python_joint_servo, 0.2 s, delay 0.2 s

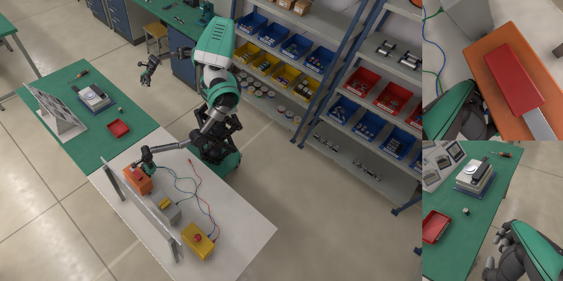R joints 32 58 -23 124 53 -95 111, 461 -236 226, 15 55 -82, 48 -77 -42, 15, tips 17 26 106, 17 68 108, 7 43 74, -10 40 66, -21 39 59. L joints 39 17 -1 64 10 -96 120, 583 346 40, 41 -41 -81, 44 -69 57, 0, tips 15 -36 105, 19 -57 107, 7 -45 63, -10 -42 56, -22 -42 51. Torso joints 318. Base. Camera 467 1247 1566, -20 -55 -81, -96 28 5
right.servo_j([0.562, 1.007, -0.410, 2.157, 0.924, -1.664, 1.932])
right.gripper.move(0.015)
right.move_thumb(0.017, 0.026, 0.106)
right.move_index(0.017, 0.068, 0.108)
right.move_middle(0.007, 0.043, 0.074)
right.move_ring(-0.010, 0.040, 0.066)
right.move_little(-0.021, 0.039, 0.059)
left.servo_j([0.673, 0.289, -0.024, 1.117, 0.173, -1.669, 2.098])
left.gripper.move(0.000)
left.move_thumb(0.015, -0.036, 0.105)
left.move_index(0.019, -0.057, 0.107)
left.move_middle(0.007, -0.045, 0.063)
left.move_ring(-0.010, -0.042, 0.056)
left.move_little(-0.022, -0.042, 0.051)
torso.move(0.318)
base.move(0.000, 0.000, 0.000)

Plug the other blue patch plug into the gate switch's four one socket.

right.servo_j([0.560, 1.008, -0.409, 2.157, 0.925, -1.663, 1.932])
right.move_index(0.017, 0.069, 0.108)
left.servo_j([0.654, 0.287, -0.022, 1.152, 0.173, -1.682, 2.101])
left.gripper.move(0.001)
left.move_thumb(0.020, -0.051, 0.096)
left.move_index(0.023, -0.041, 0.096)
left.move_middle(0.007, -0.045, 0.062)
left.move_ring(-0.011, -0.042, 0.057)
